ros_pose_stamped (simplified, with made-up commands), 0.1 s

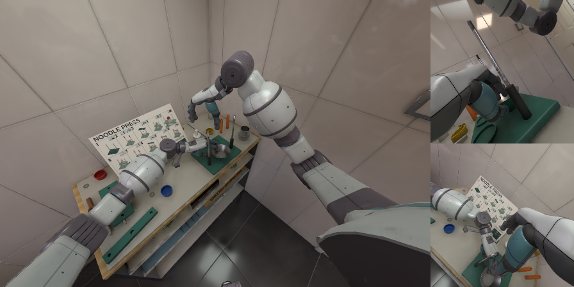R 612 -107 1163, 0 0 -100, 71 71 0, 96, tips 21 0 153, 33 117 155, 9 116 154. L 663 -149 895, 3 -66 -75, -6 74 -66, 22, tips 21 -35 153, 35 -78 154, 10 -78 154. Base. Head -15 46. Camera 121 -21 1539, 67 -18 -72, -26 -97 0
right_pose: {position: {x: 0.6118, y: -0.1071, z: 1.1632}, orientation: {x: -0.384, y: -0.923, z: 0.002, w: 0.001}}
right_gripper: {position: 0.0963}
right_thumb: {thumb_x: 0.0213, thumb_y: -0.0002, thumb_z: 0.1532}
right_index: {index_x: 0.0334, index_y: 0.1167, index_z: 0.1549}
right_middle: {middle_x: 0.0089, middle_y: 0.1165, middle_z: 0.1543}
left_pose: {position: {x: 0.6625, y: -0.1494, z: 0.8951}, orientation: {x: -0.035, y: 0.934, z: -0.356, w: 0.004}}
left_gripper: {position: 0.0224}
left_thumb: {thumb_x: 0.0209, thumb_y: -0.0354, thumb_z: 0.1526}
left_index: {index_x: 0.0346, index_y: -0.0783, index_z: 0.1544}
left_middle: {middle_x: 0.0097, middle_y: -0.0780, middle_z: 0.1538}
base: {forward: 0.0000, left: 0.0000, turn_left: 0.000}
head: {pan: -0.261, tilt: 0.798}

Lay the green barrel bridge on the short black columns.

right_pose: {position: {x: 0.6118, y: -0.1068, z: 1.1633}, orientation: {x: -0.384, y: -0.923, z: 0.002, w: 0.000}}
right_gripper: {position: 0.1041}
right_thumb: {thumb_x: 0.0213, thumb_y: -0.0043, thumb_z: 0.1531}
right_index: {index_x: 0.0334, index_y: 0.1203, index_z: 0.1548}
right_middle: {middle_x: 0.0089, middle_y: 0.1204, middle_z: 0.1542}
left_pose: {position: {x: 0.6619, y: -0.1285, z: 0.9141}, orientation: {x: -0.035, y: 0.934, z: -0.356, w: 0.004}}
left_gripper: {position: 0.0319}
left_thumb: {thumb_x: 0.0209, thumb_y: -0.0308, thumb_z: 0.1535}
left_index: {index_x: 0.0340, index_y: -0.0837, index_z: 0.1549}
left_middle: {middle_x: 0.0097, middle_y: -0.0833, middle_z: 0.1550}
